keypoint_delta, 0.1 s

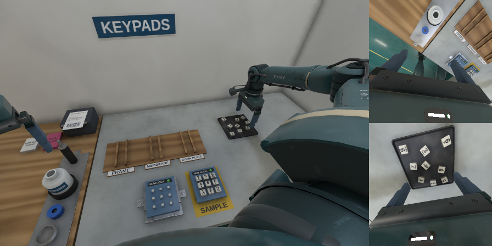R 277 481 581, 0 100 1, -26 -1 96, 110. L -338 268 188, 0 100 0, 78 0 62, 110. Base. Head -39 42. Camera 541, 0 67 74, 100 0 0

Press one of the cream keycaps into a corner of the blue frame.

R505507492477500536523500464 L500500500 B500500500
